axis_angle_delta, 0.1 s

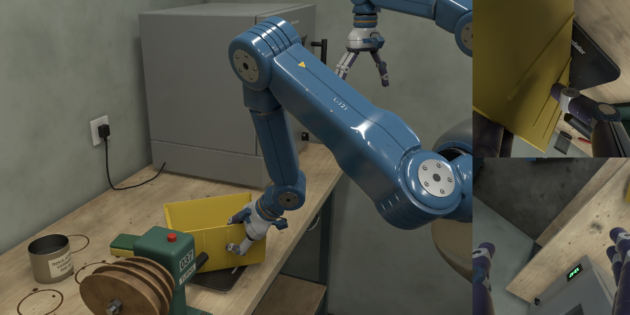R 631 -29 416, -1 0 -100, 2 100 0, 126, tips 0 -75 146, 12 74 147, -12 74 147. L 502 391 95, 48 42 -77, -88 21 -43, 0, tips 0 7 144, 12 -9 144, -12 -8 146. Camera -410 681 701, 88 -30 -37, -33 -94 -2

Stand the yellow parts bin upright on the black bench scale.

right position: 0.0 -0.2 0.0; rotation: 0.61 0.71 -0.36 0.1
left position: 0.0 -0.2 -0.2; rotation: 0.67 -0.74 0.00 1.1; thumb: 0.0 -2.7 -1.7; index: 0.0 0.5 -0.1; middle: 0.0 3.2 -2.2
